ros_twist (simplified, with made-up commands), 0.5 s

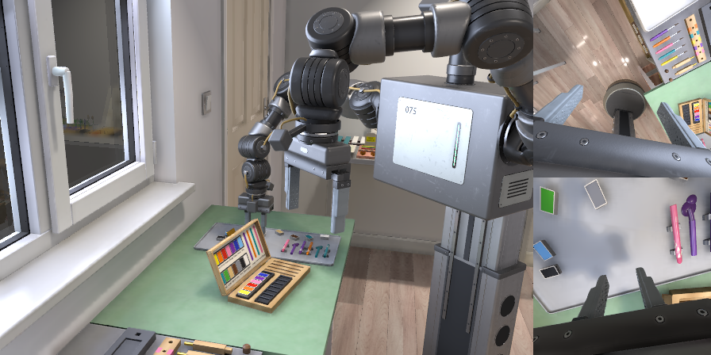R 232 -606 70, 0 0 -100, -63 77 0, 41. L 598 178 457, 0 0 -100, 0 -100 0, 110. Base. Camera 1090 808 756, -51 -81 -29, -85 53 2

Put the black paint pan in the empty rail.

right_twist: {linear: {x: 0.112, y: -0.182, z: -0.016}, angular: {x: 0.00, y: 0.00, z: 0.08}}
right_gripper: {position: 0.041}
left_twist: {linear: {x: 0.000, y: 0.000, z: 0.000}, angular: {x: 0.00, y: 0.00, z: 0.00}}
left_gripper: {position: 0.110}
cmd_vel: {linear: {x: 0.000, y: 0.000}, angular: {z: 0.000}}
